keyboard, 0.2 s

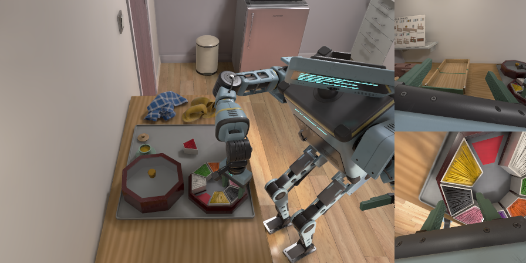R 135 901 674, 0 100 0, -72 0 69, 64. L 412 582 346, -97 7 -21, -18 30 94, 110. Base. Camera 970, 0 67 74, 100 0 0

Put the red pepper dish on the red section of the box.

R> a13 r15 w21 k2 q4 j1
